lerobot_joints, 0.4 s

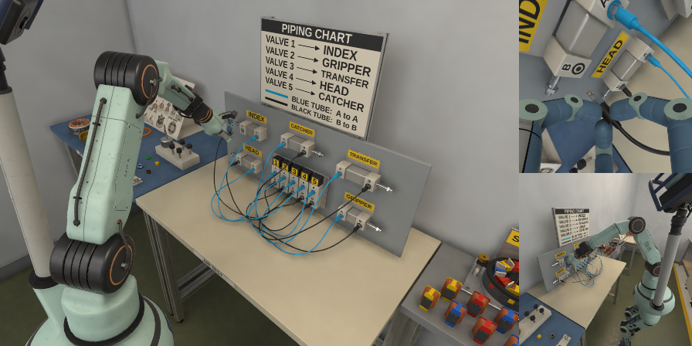R joints -33 25 94 123 -27 72, 600 291 242, 68 5 -73, -72 -7 -69, 10, tips 0 -13 132, 13 6 132, -12 5 132. Torso joints 288. Base. Camera -125 -561 799, 61 58 -55, 69 -72 0
{"j1.pos": -33.0, "j2.pos": 24.6, "j3.pos": 93.8, "j4.pos": 122.9, "j5.pos": -26.6, "j6.pos": 71.9, "grip.pos": 7, "thumb_x.pos": 0.0, "thumb_y.pos": -12.6, "thumb_z.pos": 131.7, "index_x.pos": 12.5, "index_y.pos": 6.2, "index_z.pos": 132.3, "middle_x.pos": -11.6, "middle_y.pos": 4.6, "middle_z.pos": 132.3, "t1.pos": 288.5, "forward.pos": 0.0, "left.pos": 0.0, "turn_left.pos": 0.0}

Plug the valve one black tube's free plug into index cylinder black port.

{"j1.pos": -32.4, "j2.pos": 28.6, "j3.pos": 87.6, "j4.pos": 126.0, "j5.pos": -30.4, "j6.pos": 72.1, "grip.pos": 0, "thumb_x.pos": 0.0, "thumb_y.pos": -12.8, "thumb_z.pos": 132.1, "index_x.pos": 5.6, "index_y.pos": 4.5, "index_z.pos": 128.3, "middle_x.pos": -3.7, "middle_y.pos": 4.4, "middle_z.pos": 127.3, "t1.pos": 288.5, "forward.pos": 0.1, "left.pos": 0.0, "turn_left.pos": 0.0}
